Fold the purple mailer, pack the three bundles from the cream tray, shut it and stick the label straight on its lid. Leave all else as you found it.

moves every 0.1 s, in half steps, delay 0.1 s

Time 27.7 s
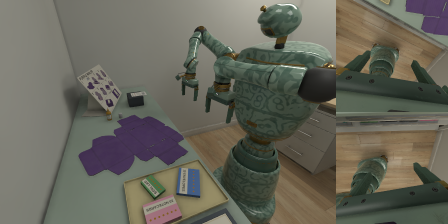C527 R536600494500600500446500584110e558506551 L558588408500600499446500584110e599532349

hold
R501500498
R503500495497504498500
R507500487492510497500
R508500479487518493500e499506504 L502498501
R512500469483524490500e499508504
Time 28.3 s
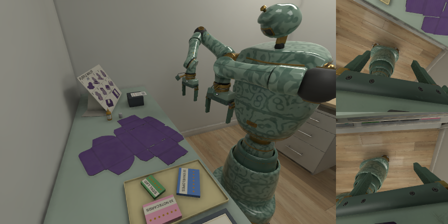C527 R537600492501600497449503586110e558507552 L558588408500600499446500584110e599532349

R514498460479530488500e500514510
R513494451474536484500e499520512
R513490441469544478500e497524510
R513484433465550473500e500528514
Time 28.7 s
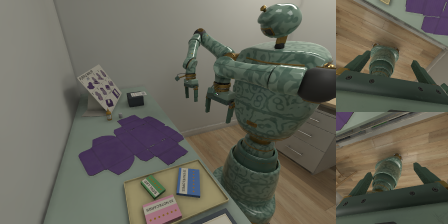C527 R539599484508598480471521593110e557510554 L558588408500600499446501584110e599532349

R508476427463556469500e500532514
R500468421461564462500e497536515
R493458417458568455500e495540514
R483450417456572449500e495540511
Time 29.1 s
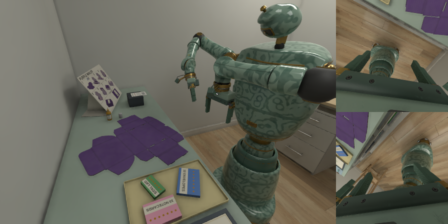C527 R541594468515585449520548586110e557517556 L558588408500600499446500584110e599532349

R469442419456576441500
R458436425456578431500
R445432433453578422500
R431436445451578413500
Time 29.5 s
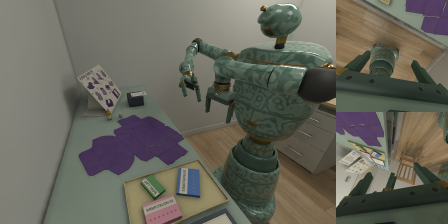C527 R535582450508557418581544539110e555526559 L558588408500600499446500584110e599532349

R420442457452578406500
R412454469452576402500
R406470480453574395500
R405490488452570389500
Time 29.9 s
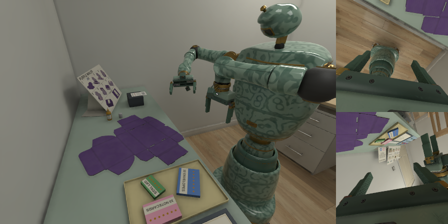C527 R517569441483525405595479478110e552538559 L558588408500600499446500584110e599532349

R410512495452568385500
R421534500455566384500
R438556500459564382500e474550471
R460572498463562383500e473544469
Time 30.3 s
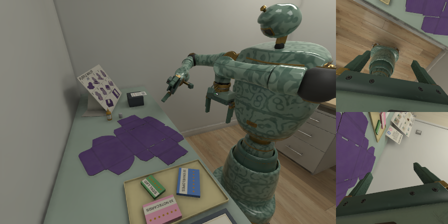C527 R498572440454521414524409466110e548551555 L558588408500600499446501584110e599532349

R481582496470560385500e474542467
R495574504476560392500e476532468
R504554515486562403500e478518472
R518542520491562413500e478510472
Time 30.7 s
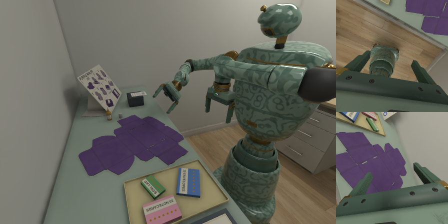C527 R492588440446547430435424500110e542559548 L558588408500600499446501584110e599532349

R532534521498558420500e478506472
R543528519504554426500
R552522520508550434500
R556514521513544441500
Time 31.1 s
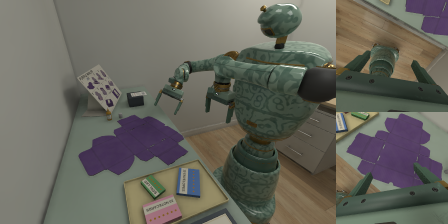C527 R498597444458576450411477539110e537561542 L558588408500600499446501584110e599532349

R555504522516540447500
R554496524519536457500e481498472
R553490523521530464500e482502470
R545486523521526471500e483498473
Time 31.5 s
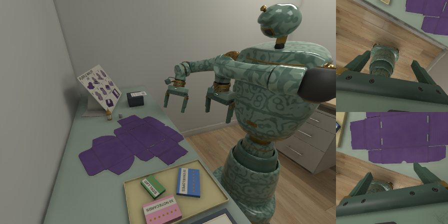C527 R510598449480593469424505565110e533560536 L558588408500600499446501584110e599532349

R538482522519522477500e486494475
R532480518518518481500e485492477
R526480516518514486500e486492475
R521482515517510490500e488494479
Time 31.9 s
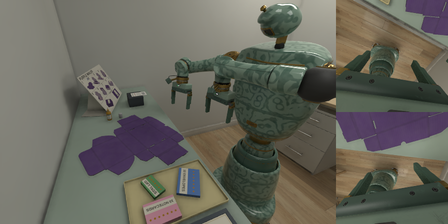C527 R519595454494599485438508578110e530559531 L558588408500600499446501584110e599532349

R517480514515508493500e490492483
R512482511511508495500e492494487
R510486507510506497500e493492490
R508490506507504497500e495496489
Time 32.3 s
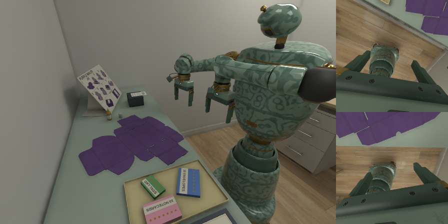C527 R523591457499600496444503583110e528558528 L558588408500600499446501584110e599532349

R505492503504502498500e497498493
R503496502503502500500e498498496
hold
R500498500
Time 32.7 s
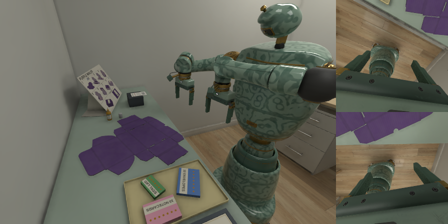C527 R524589458500600500446500584110e527557526 L558588408500600499446501584110e599532349

hold
hold
hold
B501497501
B504490502
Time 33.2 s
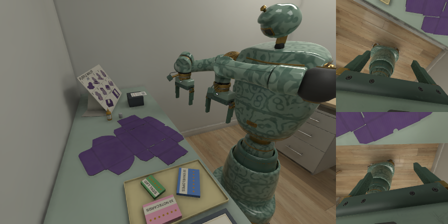C527 R524589458500600500446500584110e527557526 L558588408500600499446500584110e599532349

B508481504
B512472506
B515465508
B517459510
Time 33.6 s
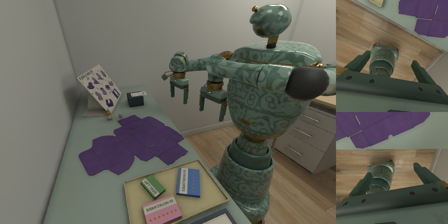C527 R515589462500600500445500584110e519557530 L549588413500600499445500583110e593532353

B519453511
B522448512
L499500502 B523445513
B524442514
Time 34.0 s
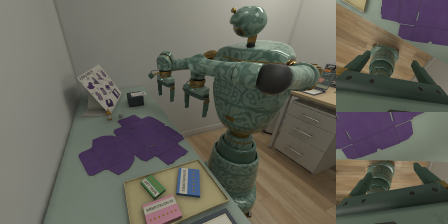C527 R495589471500600500442500582110e498557538 L532588423500600499442500581110e578532364

B525441514
B524442513
B523444513
B522447512
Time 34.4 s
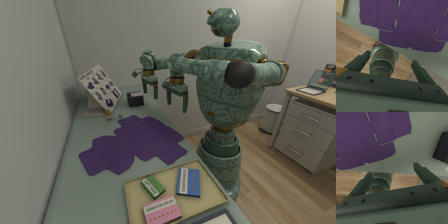C527 R471589480500600500439500579110e472557547 L510588434500600499438501579110e559532377

B521451511
B519457510
B515463509
B512470507
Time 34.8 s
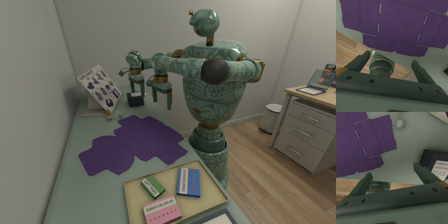C527 R452590487500600500436500577110e449557554 L492588442500600499436501577110e542532387

B509478505
B505487503
hold
hold
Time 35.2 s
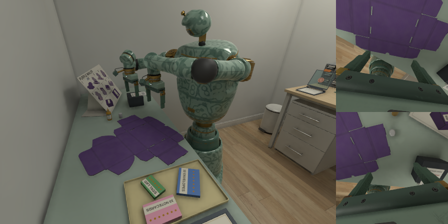C527 R444590489500600500435500576110e439557557 L485588445500600499435501576110e534532392

hold
hold
hold
R502492501e499478504 L502492501e503484502
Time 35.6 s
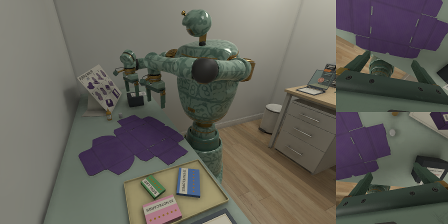C527 R444589489500600500435500576110e438557557 L485588445500600499435501576110e534532392

R502478501e501444513 L502478501e507454507
R502462501499500502500e505422513 L503462502499500502500e512434514
R503450502e509418511 L503450502e516424516
R503444502e509420509 L502444501e514422518
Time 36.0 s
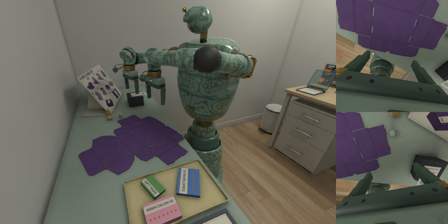C527 R445583489500600500435500576110e439547559 L486582445499600499435501576110e536523394

R500454500e508434506 L500454500e511438515
R498460499e509442504 L498460499e511446513
R500458500e509440504 L500458500e510444514
R502460501e508442503 L502462501e509444511
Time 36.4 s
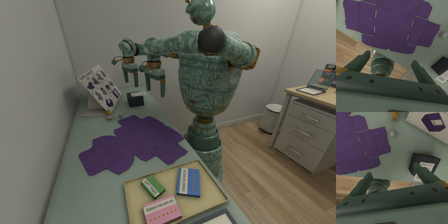C527 R445573489500600500435500576110e441531560 L485572445500600499435501576110e539508397

R502474501e508454503 L501476498e506458512
R498492499e504474501 Le503478507
hold
hold
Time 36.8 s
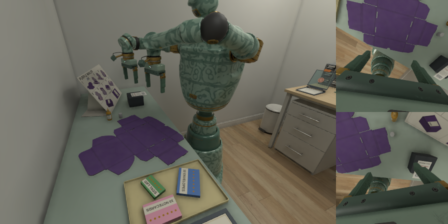C527 R445569489500600500435500576110e442521561 L486568445500600499435501576110e540499400

R500496500500500500500
R502496501
hold
L500498503503500500500
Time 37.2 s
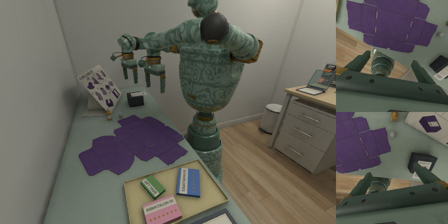C527 R445569489500600500435500576110e442521561 L485568445500600499435501576110e540499400

L500500510507496500500
L503500520512492501500e502502497
L503498530517488500500e505504493
L504496540523484499500e506506492
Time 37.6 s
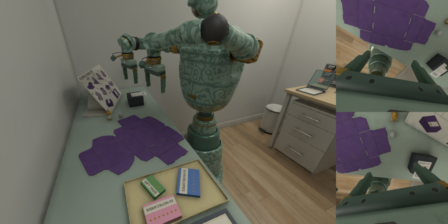C527 R445569489500600500435500576110e442521561 L486568448499600506432496573110e540500399

L503494547530480499500e505510486
L503490554537474497500e509514484
L502482563543468494500e509516484
L500470569549462493500e511520481
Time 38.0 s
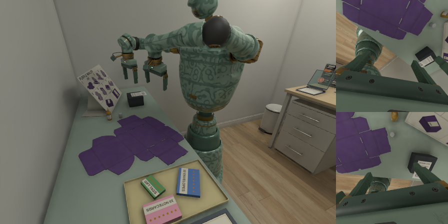C527 R445569489500600500435500576110e442521561 L486566459498595530420481557110e541502397

L498460572554458490500e512524479
L493448571559452483500e516524477
L487434567565448478500e516528477
L481422558571444470500e520528475
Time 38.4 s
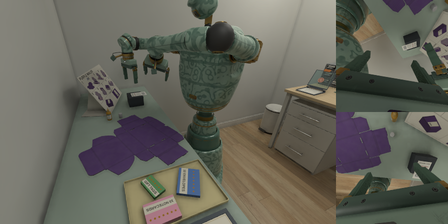C527 R445568489500600500435500576110e442521561 L485556475491576564404475516110e544506393

L471410543576438463500e519532477
L463402525579436455500e523534475
L454400502583436449500e526536474
L445404478588434442500e529536474
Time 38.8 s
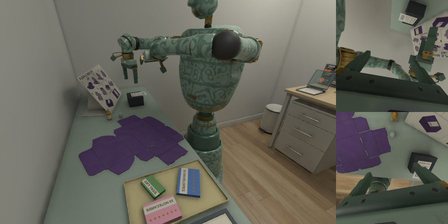C527 R445569489500600500435500576110e442521561 L478536483471537588407512464110e548512388

L437416450591434435500
L436432425595434430500
L437454403598434428500
L440480385601436425500
